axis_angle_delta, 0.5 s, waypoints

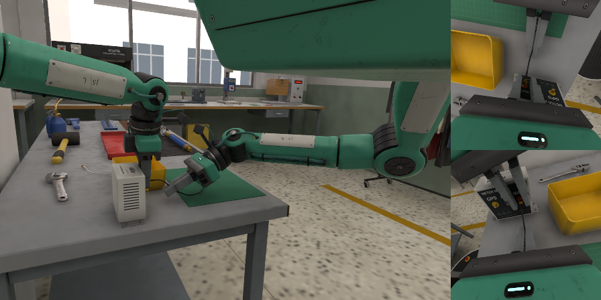R 546 -48 26, 17 85 -50, 98 -20 -2, 1. L 556 11 60, 16 -2 -99, -97 19 -16, 18. Base. Camera -74 249 296, 78 -58 -23, -59 -81 5

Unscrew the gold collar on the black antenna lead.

right position: 0.0 0.0 0.0; rotation: -0.03 -0.83 -0.56 0.1; gripper: 0.0
left position: 0.5 -0.4 0.0; rotation: 0.18 0.98 0.01 42.7; gripper: 0.0
base: 0.0 0.0 0.0
